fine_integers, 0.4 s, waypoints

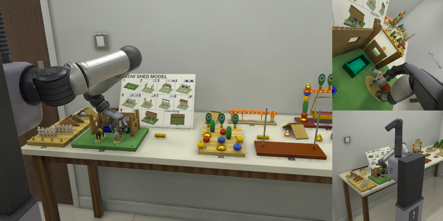R 419 -195 834, -2 -4 -100, 1 -100 4, 34, tips 12 16 104, 20 62 105, 5 63 105, -8 34 53. Base. Camera -631 -636 1296, 93 20 -32, 20 -98 -3
41910,-19494,83372,31046,161,-315,3398,1205,1594,10423,1974,6233,10500,486,6271,10526,-817,3415,5289,0,0,0

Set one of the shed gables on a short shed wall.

41964,-19445,85092,31045,161,-315,3448,1218,1511,10425,1969,6225,10495,483,6304,10523,-818,3354,5513,2,-3,0
